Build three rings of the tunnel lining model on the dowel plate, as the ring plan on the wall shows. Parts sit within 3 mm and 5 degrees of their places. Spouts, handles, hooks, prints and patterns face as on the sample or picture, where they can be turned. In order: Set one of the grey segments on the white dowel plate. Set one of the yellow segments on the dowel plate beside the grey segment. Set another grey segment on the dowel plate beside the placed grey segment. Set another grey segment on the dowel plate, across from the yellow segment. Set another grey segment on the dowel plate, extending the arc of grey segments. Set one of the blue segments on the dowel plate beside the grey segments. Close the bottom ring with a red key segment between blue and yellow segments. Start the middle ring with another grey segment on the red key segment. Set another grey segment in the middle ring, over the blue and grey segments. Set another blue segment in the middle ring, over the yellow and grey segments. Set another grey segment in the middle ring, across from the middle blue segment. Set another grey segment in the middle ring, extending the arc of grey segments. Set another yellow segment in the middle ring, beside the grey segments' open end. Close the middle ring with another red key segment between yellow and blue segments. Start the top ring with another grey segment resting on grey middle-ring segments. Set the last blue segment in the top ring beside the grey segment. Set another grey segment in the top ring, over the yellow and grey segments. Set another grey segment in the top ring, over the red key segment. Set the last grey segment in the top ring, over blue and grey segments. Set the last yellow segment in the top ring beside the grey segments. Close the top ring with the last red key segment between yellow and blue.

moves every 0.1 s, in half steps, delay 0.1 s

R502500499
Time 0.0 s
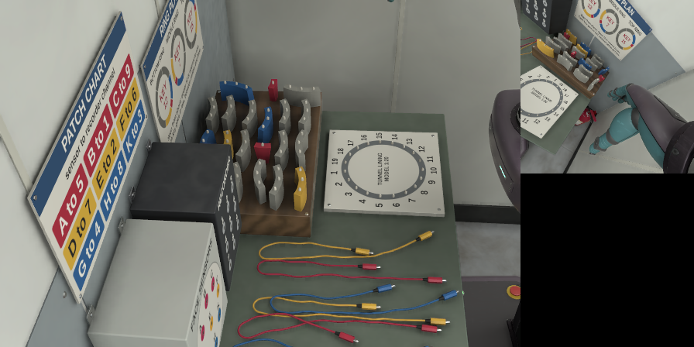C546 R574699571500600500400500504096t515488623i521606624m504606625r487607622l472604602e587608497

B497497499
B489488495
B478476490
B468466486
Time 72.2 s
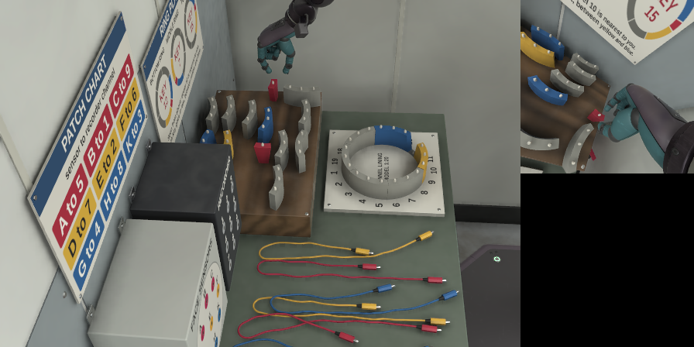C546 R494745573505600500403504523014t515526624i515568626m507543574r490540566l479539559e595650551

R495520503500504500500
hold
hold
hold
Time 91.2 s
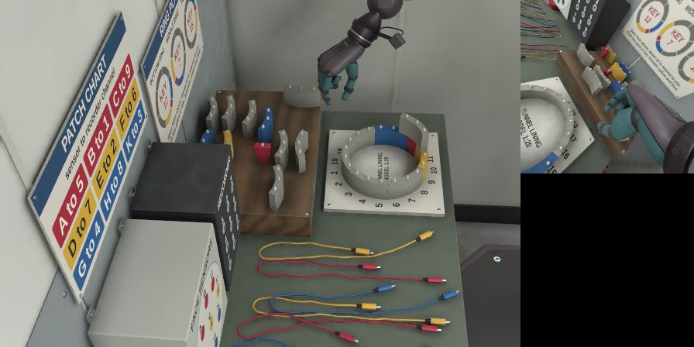C546 R525747546495600493408493462014t515526624i515567625m507544574r490541565l479539559e629652575

R369488524503526505500
R369488524503526505500
R367490525503524505500
R367492525504524504500
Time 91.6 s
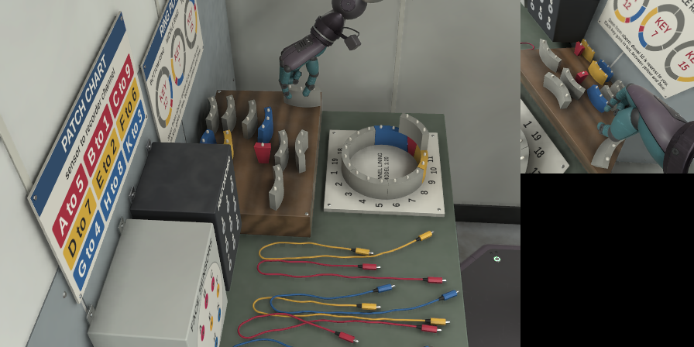C546 R506745550492600494404491473014t515526624i515567625m507544574r490541565l479539559e612653568

R368496526504524503500
R369496524504524503500
R376500525502524504500
R389504520503522505500
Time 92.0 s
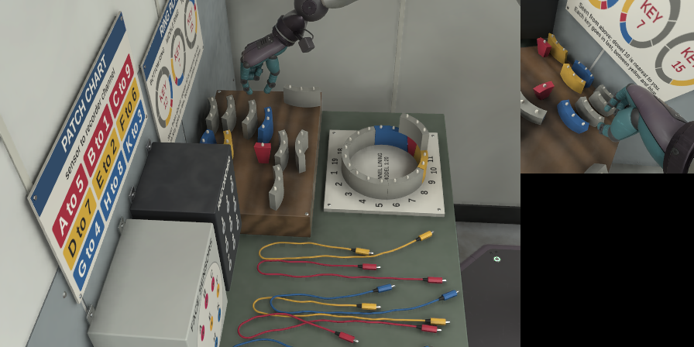C546 R481744555490599497401490488014t515526624i515567625m507544574r490541565l479539559e596658560

R420516515504516503500
R451526509504510503500
R480528505
R495522503
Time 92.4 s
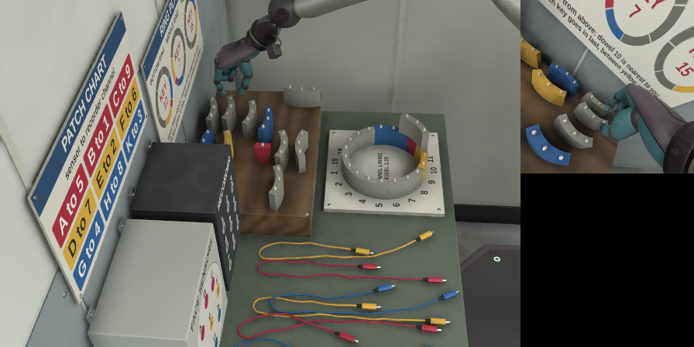C546 R467747557489599499401489496014t515526624i515567625m507544574r490541565l479539559e584667553

hold
hold
hold
hold
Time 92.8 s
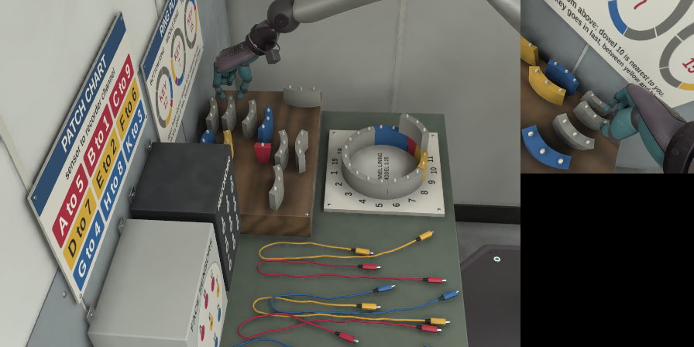C546 R467749558488599500401488497014t515526624i515567625m507544574r490541565l479539559e583669552

hold
hold
R503498501
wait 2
R503504501t500502500i500497500
R503514501t500507499i501493499m500500498r500500499l500501499
R501528502t500502500i500498500m499500500r500500501l500501500
R500536500
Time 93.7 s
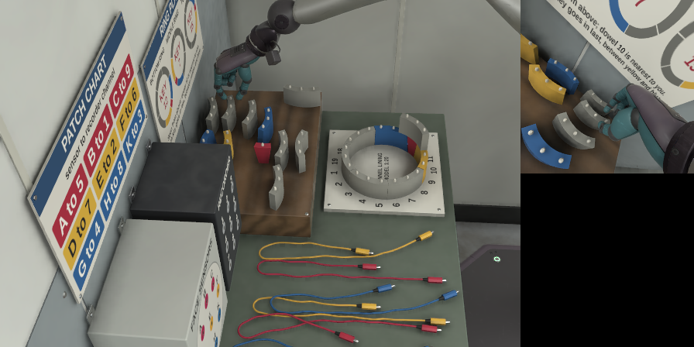C546 R467751558488599500401488497008t515530624i516563625m507544573r490541565l479539559e582670552

R502536499i499503500m500500501l500500501
R502530499
hold
R502508499
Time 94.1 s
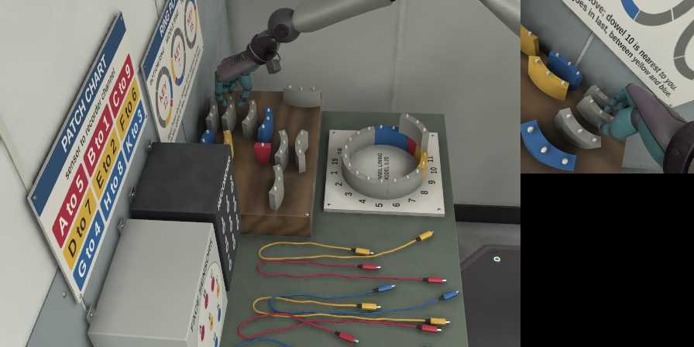C546 R467756558488599500401488497010t515529624i515565625m506544574r490541566l478539560e581673553

hold
hold
hold
Rt499505500i500497500
hold
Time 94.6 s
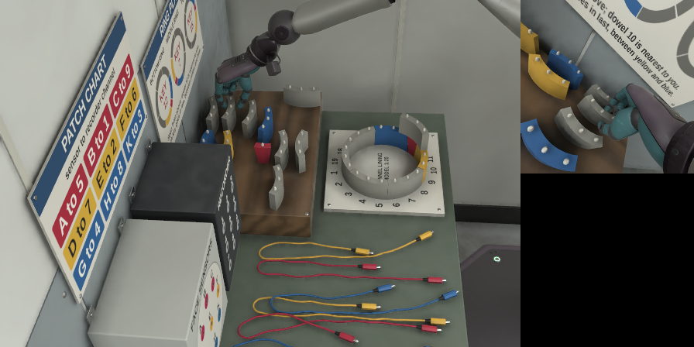C546 R467757558488599500401488497010t515529624i515565625m506544574r490541566l478539560e581674553

Rt500505500i501497500
Rt500504500i500496500
Rt501500500i500501500
Rt500504499i500496499r500500499l501500499
Rt501508497i501492497m500500497r500500497l501500497
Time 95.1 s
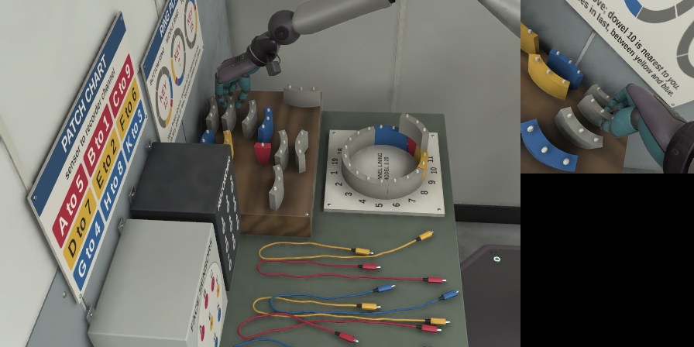C546 R467757558488599500401488497005t515533625i515563626m506544574r490541566l478539560e581674553

Rt501511497i502489497
R503496501t501510497m500500497r500500497l501500497
R503488501t501510497m500500497r500500497l501500498
R504474498m500500497l500500498e508494507
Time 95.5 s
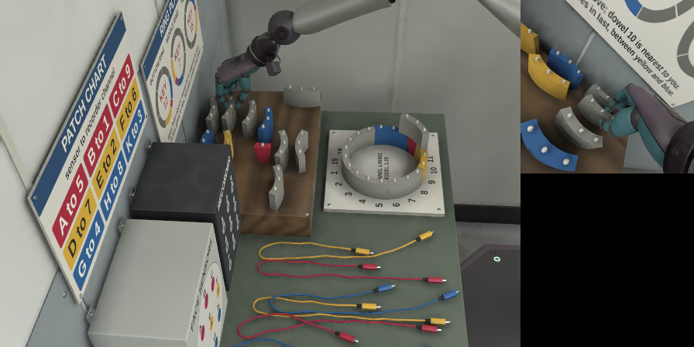C546 R467757558488599500401488497003t515535624i516561625m507544571r490541563l479539557e581674553

R504448498499498503500m500500497r500500497l500500498e513480507
R508424498498496501500m500500497l500500498e519468506
R528412497498486501500m500500497r500501497l500501498
R550418493500474500500
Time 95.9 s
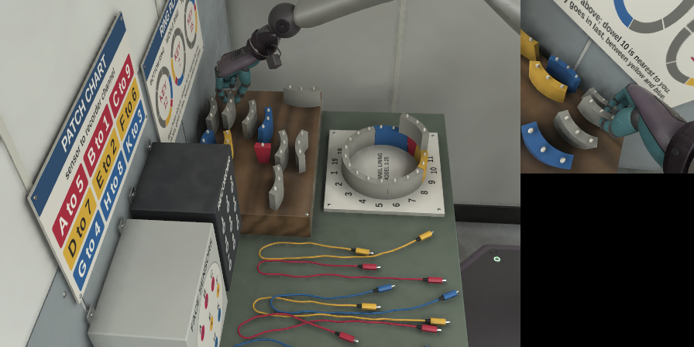C546 R467751558488599499401488496003t515535624i516561625m507544568r490540560l479540554e583671554

R570436492500462500500m500500497r500501497l500501498
R580456489498456501500
R583468487497452499500
R585474486497452499500m500501499r500501499l500501499
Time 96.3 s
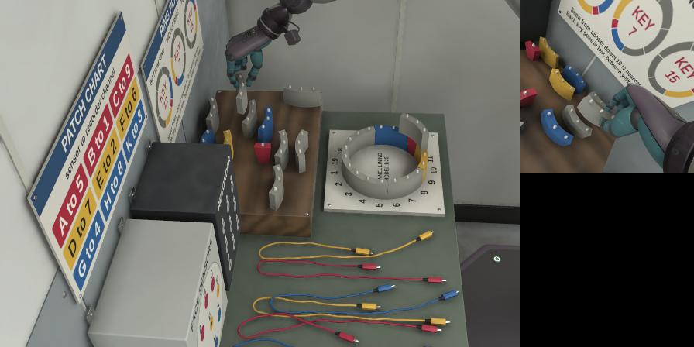C546 R476740557488599497403488479003t515535624i516561625m507544564r490541557l478541552e593664561

R587478485497450499500
R587482485497450499500
R587486485497450499500
R587488485497452499500
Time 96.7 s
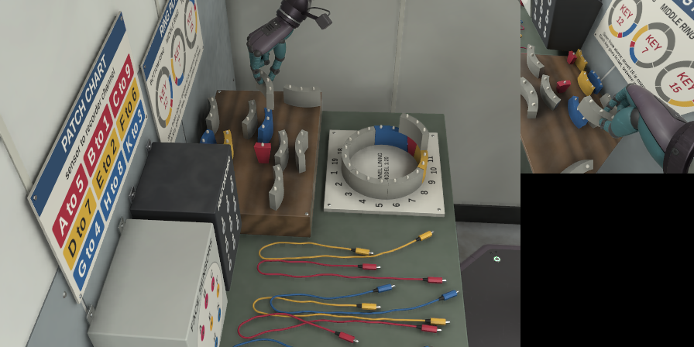C546 R490736554490599493412488453003t515535624i516561625m507545563r490542556l478542551e603665571

R587490485497452499500
R587494485499452498500e541520533
R587496485499450498500
R587498485499450498500
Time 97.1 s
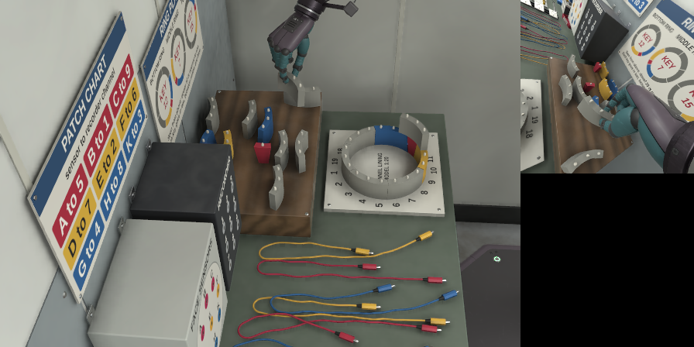C546 R504735552492599490428488431003t515535624i516561625m507545563r490542556l478542551e612667577

R587500485499450498500
R587502485498452496500
R587506485498452496500
R585508486498452496500
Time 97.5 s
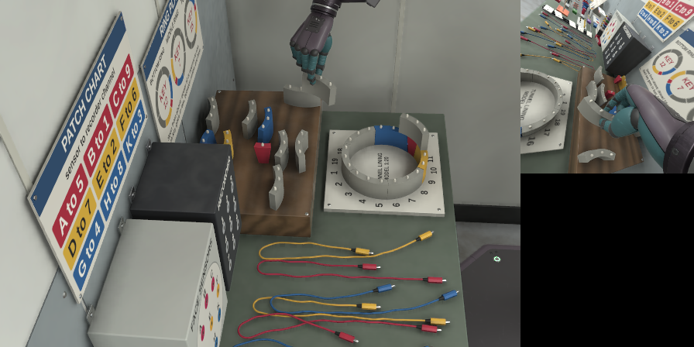C546 R518735550496599489450488414003t515535624i516561625m507545563r490542556l478542551e618669581

R585510486499452498500
R585512486499452498500
R587514485499452498500
R584516485499452498500
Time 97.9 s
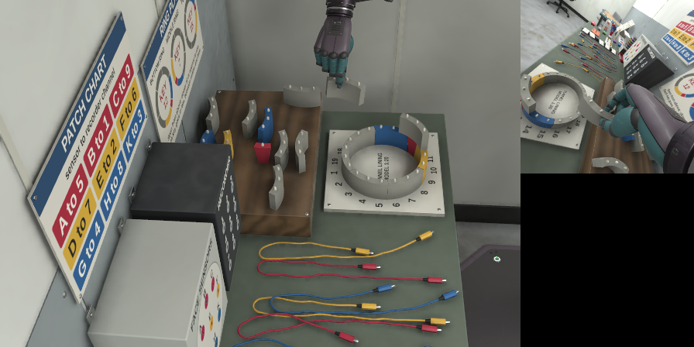C546 R532736548500599488475488404003t515535624i516561625m507545563r490542556l478542551e622670583

R580518485499454498500
R572522486501458497500e513514509
R553528489501470497500
R535534494501482497500
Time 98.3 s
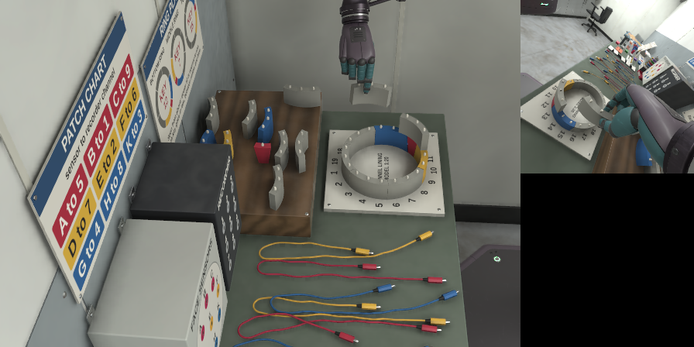C546 R546740546504599488501488401003t515535624i516561625m507545563r490542556l478542551e625671584

R516530496499492498500
R508522498
hold
hold
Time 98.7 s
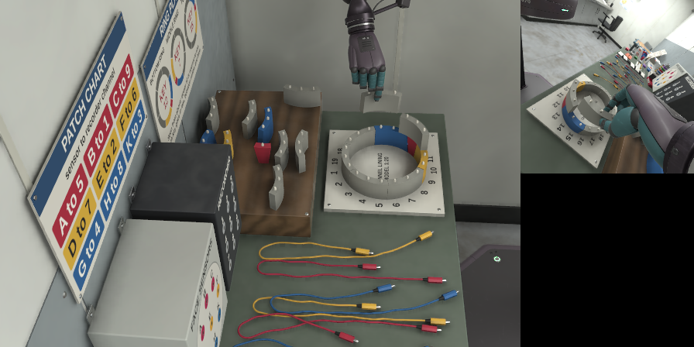C546 R550745545506599488509488401003t515535624i516561625m507545563r490542556l478542551e625674585

hold
hold
R499496498503500496500
R499496498503500492500
R499508498504500489500
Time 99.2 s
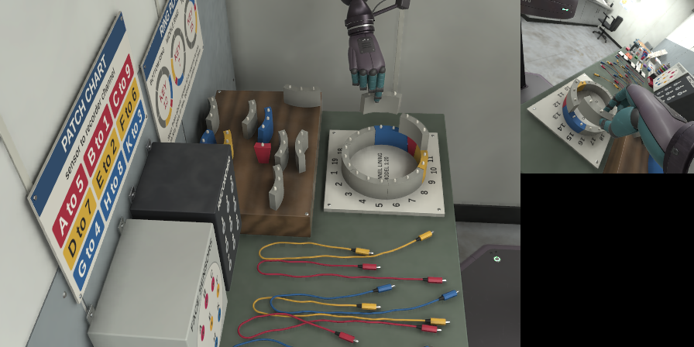C546 R550745545507599489509488401003t515535624i516561625m507545563r490542556l478542551e625675585

R502528499502500490500
R506548499
R511558499
R511556499
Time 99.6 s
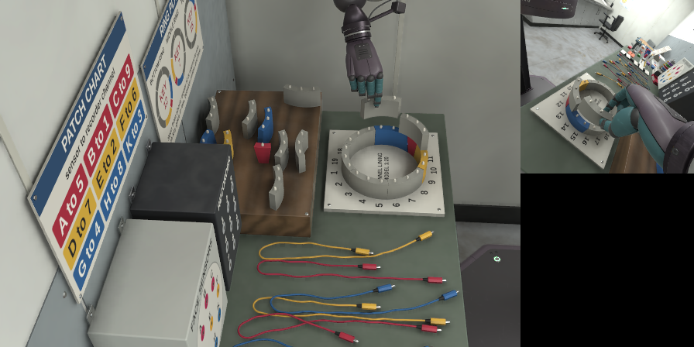C546 R550750545512599490508489401003t515535624i516561625m507545563r490542556l478542551e622676585

R506546499
R504536498t503510497r499501500
R502530499
R502524499
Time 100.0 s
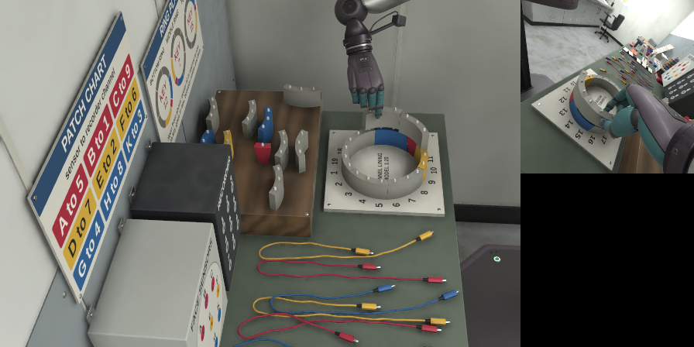C546 R551758545512599489508488401003t516535624i516561625m507545563r490543556l478542551e621680586

R502522499
hold
R502514499502500499500
hold
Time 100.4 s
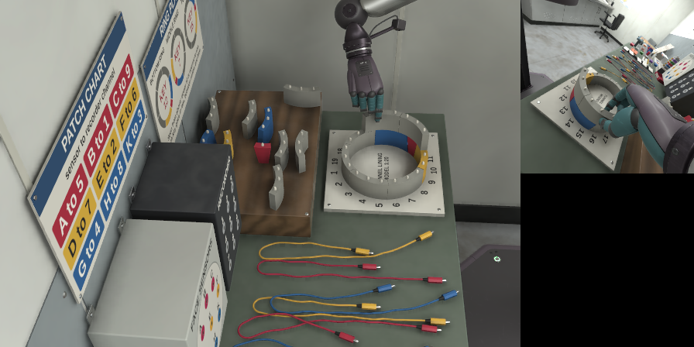C546 R551760545512599489508488401003t516536624i516562625m507545563r490543556l478542551e620681586

Rt500508498
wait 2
R502506499t500504499i500495499
R502504499t500501500i500500501
R502502499t500498500i500502500
R504498498t500496500i500504500
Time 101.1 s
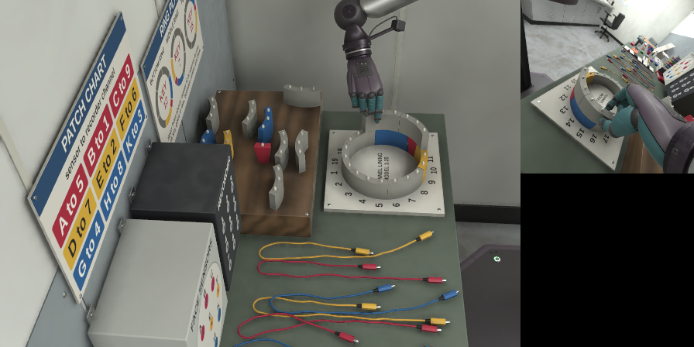C546 R551761545512599490508489401004t516535624i516563626m507545563r490543556l478542551e620682586

R504486498t500496500
R502474499500502500500t500496500i500502500m500500501
R493458499501508502500t500496500m500499505r500500503l500499501
R483450497500516504500t499496500m500498507r500500504l501498505
